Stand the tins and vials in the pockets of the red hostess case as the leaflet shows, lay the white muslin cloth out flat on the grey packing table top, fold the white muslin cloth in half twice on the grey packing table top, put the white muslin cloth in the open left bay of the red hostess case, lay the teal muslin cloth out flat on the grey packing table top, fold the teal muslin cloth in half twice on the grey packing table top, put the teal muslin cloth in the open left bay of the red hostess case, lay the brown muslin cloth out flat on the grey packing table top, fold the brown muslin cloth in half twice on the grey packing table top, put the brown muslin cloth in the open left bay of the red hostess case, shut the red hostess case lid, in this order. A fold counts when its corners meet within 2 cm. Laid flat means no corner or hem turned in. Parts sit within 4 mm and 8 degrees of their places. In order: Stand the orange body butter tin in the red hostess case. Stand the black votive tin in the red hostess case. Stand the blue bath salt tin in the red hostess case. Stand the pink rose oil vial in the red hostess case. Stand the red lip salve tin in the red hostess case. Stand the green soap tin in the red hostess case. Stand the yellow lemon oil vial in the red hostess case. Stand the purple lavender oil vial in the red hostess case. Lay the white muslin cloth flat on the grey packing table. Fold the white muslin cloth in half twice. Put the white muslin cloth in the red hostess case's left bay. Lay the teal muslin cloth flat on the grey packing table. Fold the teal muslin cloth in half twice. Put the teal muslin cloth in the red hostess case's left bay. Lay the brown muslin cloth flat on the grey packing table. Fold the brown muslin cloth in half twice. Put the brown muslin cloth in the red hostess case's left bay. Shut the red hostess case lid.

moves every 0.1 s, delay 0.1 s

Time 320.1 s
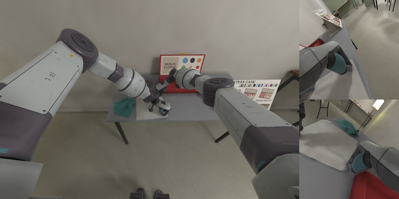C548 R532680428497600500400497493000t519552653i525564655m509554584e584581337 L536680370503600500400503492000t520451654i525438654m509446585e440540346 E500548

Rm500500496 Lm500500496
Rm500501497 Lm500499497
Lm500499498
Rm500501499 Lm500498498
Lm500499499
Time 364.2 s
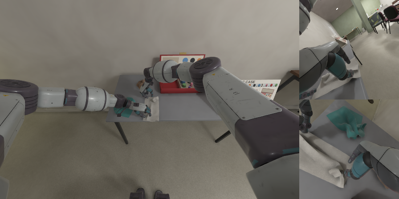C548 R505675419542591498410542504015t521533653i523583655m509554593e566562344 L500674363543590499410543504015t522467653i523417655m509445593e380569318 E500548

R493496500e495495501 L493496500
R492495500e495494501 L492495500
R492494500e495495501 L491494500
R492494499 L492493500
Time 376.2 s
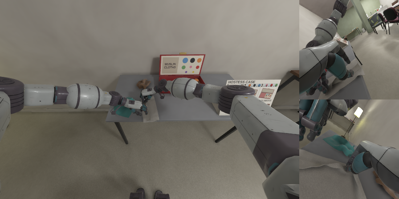C548 R494677406475597504404474514000t521549654i525566655m509554593e603585329 L493667363543590499410543504015t522467653i523417655m509445593e375563315 E500548

R502501500t503527490i505474489
R503501500t503529489i504475489m500500496
R503500500m500500496
R503500500i505475489m500500496
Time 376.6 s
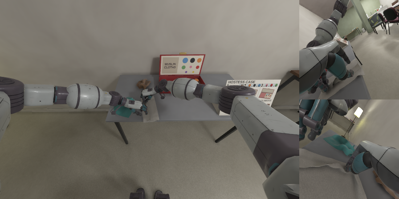C548 R495677406475597504404474514000t520549654i525562654m509554589e603585329 L493667363543590499410543504015t522467653i523417655m509445593e375563315 E500548

R502500500i504475488m500500496
R502501500m500500496
R502501500m500500496
R503501500m500500496
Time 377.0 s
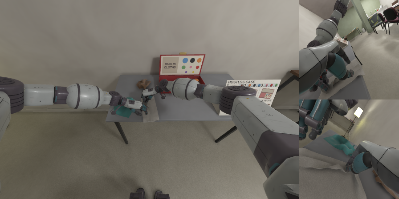C548 R496677406475597504404474514000t520550654i525563655m509554584e604585328 L493667363543590499410543504015t522467653i523417655m509445593e374563315 E500548

R503500500m500501497
R502500500
R502500500m500502499
R502501500m500501499
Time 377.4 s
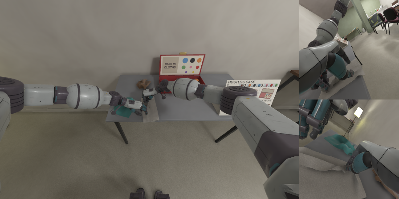C548 R497677406475597504404474514000t520551654i525564655m509555579e604585328 L493667363543590499410543504015t522467653i523417655m509445593e374563315 E500548

R502501500
R502501500
hold
hold
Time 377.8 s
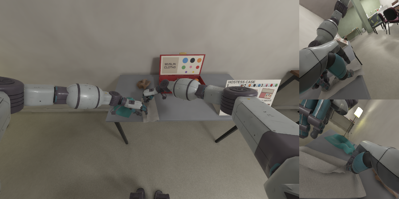C548 R498677406475597504404474514000t520551654i525564655m509556579e605586328 L493667363543590499410543504015t522467653i523417655m509445593e374563315 E500548

hold
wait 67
R500498501
R499496501
R499493501
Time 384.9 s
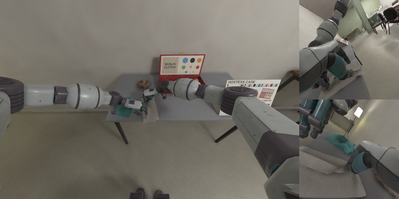C548 R498677407475597504404474514000t520551654i525564655m509556579e605586328 L493667363543590499410543504015t522467653i523417655m509445593e374563315 E500548

R499491501e501492503
R499489502e501491503
R498487502e501491503
R498488501e501492502
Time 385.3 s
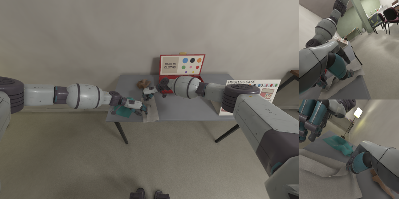C548 R498673407475597505404474514000t520551654i525564655m509556579e605583329 L493667363543590499410543504015t522467653i523417655m509445593e374563315 E500548

R499488502e501493502
R499489503e501493502
R499491502t502509497i501493498m500500499e501495502
R500494501t502506498i501496499m500501497e501496501
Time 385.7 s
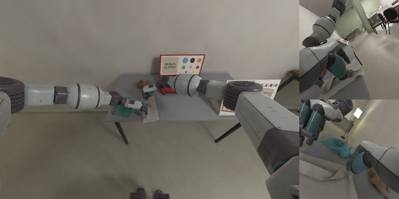C548 R497668408475597504404474514000t520551654i525564655m509556578e606580330 L493667363543590498410543504015t522467653i523417655m509445593e375563315 E500548

R500495501t501502499i501500500m500500501e501497501
Rt501499499i501501500m500499506e500498500
Rm500498510
Rm500499510
